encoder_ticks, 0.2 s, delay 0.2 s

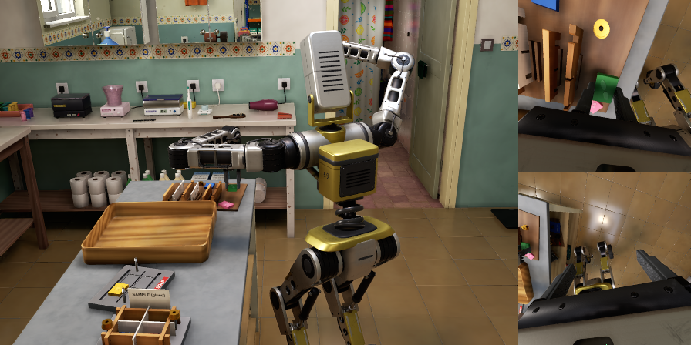R joints 155 38 -121 96 -41 101 -131, 356 -190 364, 0 0 -100, 0 -100 0, 110. L joints 89 61 -90 121 -91 90 30, 372 230 68, 0 0 -100, -51 -86 0, 34. Torso joints 308. Base. Camera -1394 946 831, 85 -40 -35, -44 -90 -3
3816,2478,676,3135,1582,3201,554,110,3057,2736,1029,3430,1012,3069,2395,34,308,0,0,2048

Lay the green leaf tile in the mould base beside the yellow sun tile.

3816,2478,676,3135,1582,3201,554,110,3096,2733,1063,3425,1065,3119,2395,28,308,0,0,2048
